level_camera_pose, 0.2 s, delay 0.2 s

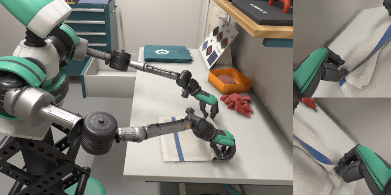R 304 684 745, 17 98 5, 96 -18 23, 2, tips 17 35 123, 21 53 126, 3 52 125, -13 54 122, -29 54 110. L 305 684 978, 17 98 -4, -95 17 27, 0, tips 16 -40 124, 22 -55 126, 3 -52 126, -13 -51 121, -29 -55 110. Base. Camera 1520, 1 51 86, 100 -2 0
R576671436517598505596482523002t500500500i500500500m500500500r500500500l500500500 L576671495517598496405517527000t500500500i500500500m500500500r500500500l500500500 B500500500

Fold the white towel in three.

R576667436518598505596482523042t498484501i499522499m501523499r501520499l501521499 L576667495517598496405517527042t498522500i499481499m501478499r500478500l501479500
